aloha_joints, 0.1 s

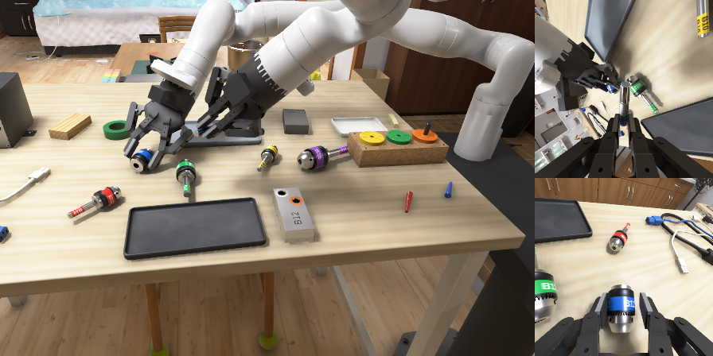R joints 7 78 -7 16 -34 55 84, 910 -35 31, 43 61 -66, 90 -31 30, 43. L joints 8 44 -31 76 59 30 60, 769 37 132, 68 -20 -71, -53 53 -66, 11. Camera 708 609 413, -5 -83 -56, -100 3 5
[0.147, 0.760, -0.539, 1.321, 1.036, 0.519, 1.043, 0.13, 0.130, 1.356, -0.122, 0.284, -0.587, 0.965, 1.460, 0.51]

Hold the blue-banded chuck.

[0.147, 0.760, -0.540, 1.321, 1.036, 0.519, 1.043, 0.00, 0.130, 1.359, -0.123, 0.283, -0.588, 0.965, 1.466, 0.04]
